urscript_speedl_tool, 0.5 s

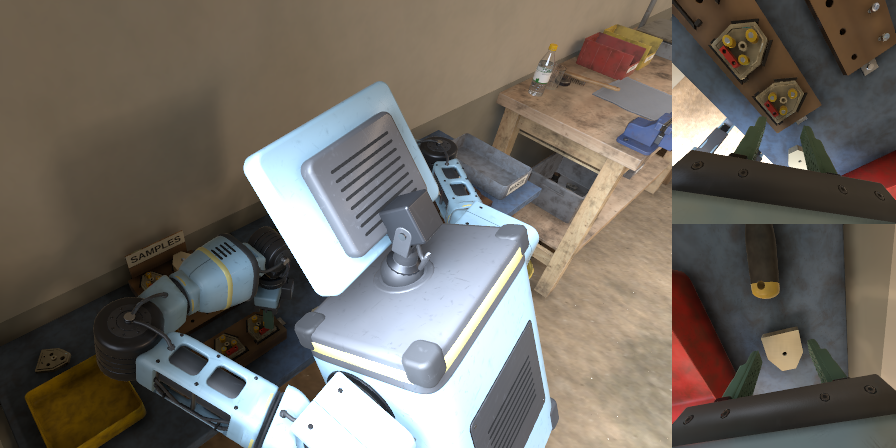R 10 931 1072, 0 100 0, -66 0 75, 64. L -80 889 649, 0 100 0, 13 0 99, 48. Base. Camera 973, 5 68 73, 100 -7 0

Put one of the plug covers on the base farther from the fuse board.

speedl(in_tool([0.000, 0.000, 0.000, 0.00, 0.00, 0.00]), a=5) # right
rq_move(106) # right
speedl(in_tool([-0.188, 0.105, 0.030, 0.00, 0.00, -1.31]), a=5) # left
rq_move(107) # left
set_base([0.000, 0.000, 0.000])
